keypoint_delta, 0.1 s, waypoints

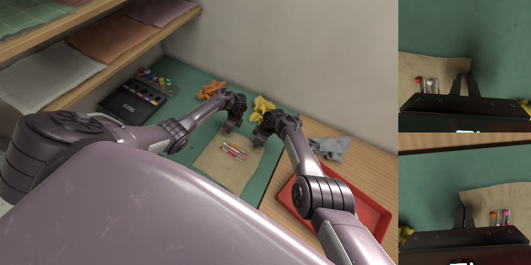R 286 725 356, -5 100 -7, -57 -8 -82, 2. L 161 726 439, -2 100 -2, 57 3 82, 15. Base. Head 35 59. Camera 738, 0 86 51, 100 0 0

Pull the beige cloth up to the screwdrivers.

R499501499504501504499501497 L500501501498500496503500503 B500499500
